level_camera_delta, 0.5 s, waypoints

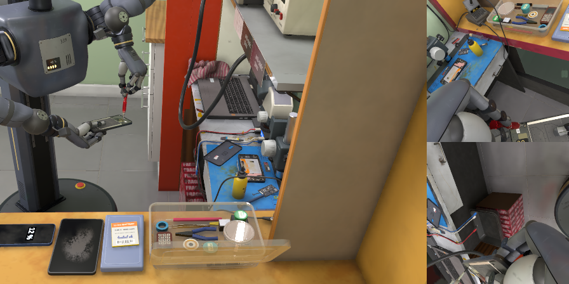R -273 791 1235, 65 -9 75, 21 98 -7, 2, tips 16 36 124, 21 53 125, 4 52 125, -11 49 119, -27 49 109. L -210 684 1289, -25 97 -6, -87 -20 45, 0, tips 15 -40 125, 25 -52 126, 6 -49 124, -10 -41 60, -21 -41 54. Camera 1711, 6 55 83, 99 -10 0

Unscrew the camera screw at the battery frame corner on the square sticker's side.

R500499500500500499498t501529487i498477488m500496498r500498499l500500500 L500501501501491502500t500490497i498504498m500500500r500499498l500499498
